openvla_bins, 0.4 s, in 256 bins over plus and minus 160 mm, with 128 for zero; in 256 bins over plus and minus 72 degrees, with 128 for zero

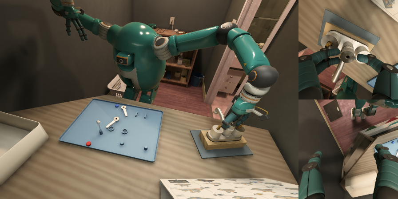R -442 -387 806, -6 78 62, 83 38 -40, 126, tips 0 -75 146, 12 74 147, -12 74 147. L 346 111 568, -6 78 62, -88 25 -40, 36, tips 0 27 129, 12 -26 131, -12 -26 130. Base. Camera 545, 7 -78 -63

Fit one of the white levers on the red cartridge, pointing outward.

128 128 128 128 128 128 255 128 128 128 128 128 128 128 128 128 129 117 119 128 128 128 70 128 127 128 128 129 128 128 129 128 128 128 128
